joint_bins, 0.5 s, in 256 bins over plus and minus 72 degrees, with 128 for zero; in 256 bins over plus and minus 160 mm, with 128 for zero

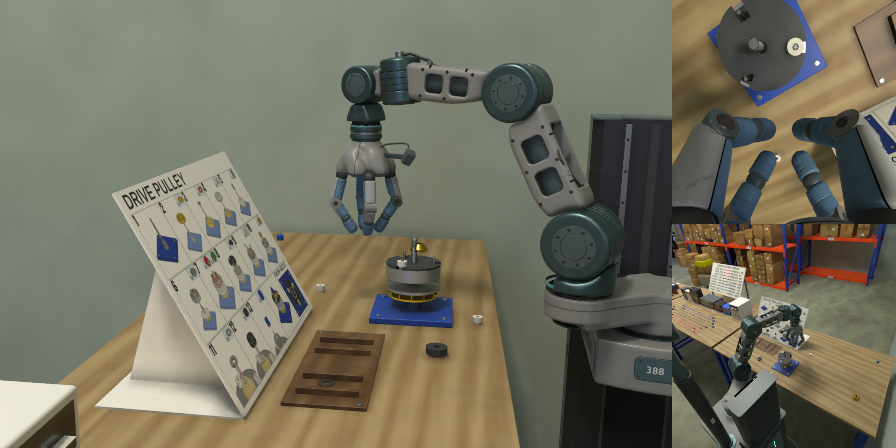R joints 58 52 20 76 4 85 -41, 6 -523 165, 0 1 -100, 31 -95 -1, 30, tips 0 -25 158, 25 0 157, 0 25 158, -25 0 158. Torso joints 534. Base. Camera 1457 -275 473, -96 -20 -21, -21 98 1

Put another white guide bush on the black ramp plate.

148 108 162 99 126 123 129 49 128 128 128 128 128 128 128 128 128 128 128 128 128 128 128 128
